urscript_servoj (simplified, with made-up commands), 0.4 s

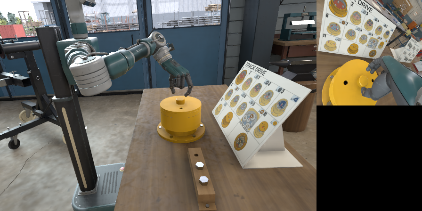R joints 84 74 -74 124 56 -99 86, 481 -320 182, 0 -1 -100, 74 -67 1, 47, tips 15 16 124, 24 78 126, 6 78 126, -10 40 66, -22 39 59. Torso joints 631. Base. Camera 305 -1056 453, 10 91 -40, 99 -13 -6
servoj([1.4712, 1.2854, -1.2994, 2.1623, 0.9802, -1.7287, 1.4973])
rq_move(130)
set_thumb([0.015, 0.016, 0.124])
set_index([0.024, 0.078, 0.126])
set_middle([0.006, 0.078, 0.126])
set_ring([-0.010, 0.040, 0.066])
set_little([-0.022, 0.039, 0.059])
set_torso([0.631])
set_base([0.000, 0.000, 0.0000])

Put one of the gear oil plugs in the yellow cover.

rq_move(79)
set_thumb([0.015, -0.010, 0.124])
set_index([0.016, 0.105, 0.124])
set_middle([0.005, 0.044, 0.082])
set_ring([-0.010, 0.041, 0.066])
set_little([-0.021, 0.039, 0.060])
set_base([0.000, 0.000, 0.0003])
